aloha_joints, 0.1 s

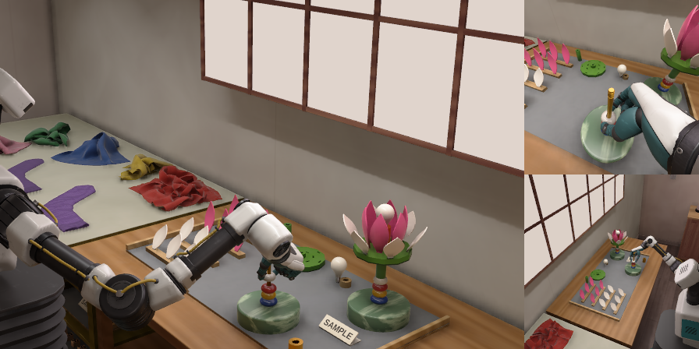R joints 47 64 81 91 -87 7, 535 -486 125, -4 53 -85, 100 5 -2, 16, tips 17 25 124, 15 66 125, 7 45 63, -10 43 56, -22 42 50. Torso joints 190. Base. Camera -442 -1709 915, 58 75 -33, 79 -61 1
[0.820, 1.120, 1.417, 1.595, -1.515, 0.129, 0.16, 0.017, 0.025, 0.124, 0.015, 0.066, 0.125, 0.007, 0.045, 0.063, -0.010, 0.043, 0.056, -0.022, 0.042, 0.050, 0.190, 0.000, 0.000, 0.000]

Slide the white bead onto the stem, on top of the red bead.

[0.779, 1.126, 1.420, 1.606, -1.479, 0.113, 0.00, 0.017, 0.036, 0.121, 0.017, 0.055, 0.123, 0.007, 0.045, 0.063, -0.010, 0.043, 0.056, -0.021, 0.042, 0.051, 0.190, 0.000, 0.000, 0.000]
